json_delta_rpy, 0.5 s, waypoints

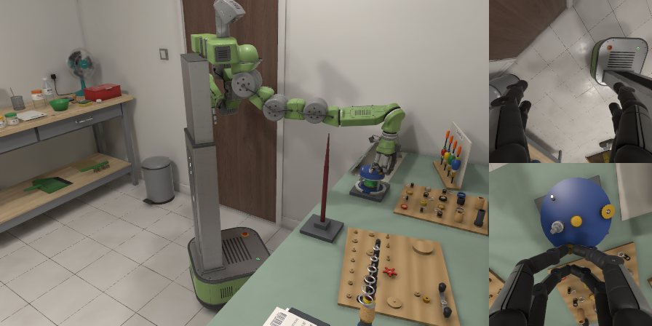R 587 -540 130, 0 0 -100, 92 38 0, 3, tips 19 -9 143, 18 10 144, -18 5 146, -18 -5 146. L 37 472 124, 0 0 -100, 0 -100 0, 126, tips 18 74 147, 18 -74 147, -18 -74 147, -18 74 147. Base. Camera -388 -1713 820, 26 87 -41, 96 -29 -3

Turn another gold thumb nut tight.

{"right": {"position": {"x": -9.2, "y": -2.4, "z": -3.0}, "rotation": {"roll": -0.1, "pitch": -0.1, "yaw": -26.0}, "grip": 0.00, "thumb": {"thumb_x": -0.1, "thumb_y": 20.1, "thumb_z": -11.4}, "index": {"index_x": 0.0, "index_y": -31.8, "index_z": -20.8}, "middle": {"middle_x": 0.0, "middle_y": -35.8, "middle_z": -25.8}, "ring": {"ring_x": 0.0, "ring_y": 35.8, "ring_z": -25.8}}, "left": {"position": {"x": 0.1, "y": -0.2, "z": 0.2}}, "base": {"forward": -0.1, "left": -0.1, "turn_left": 0.0}}
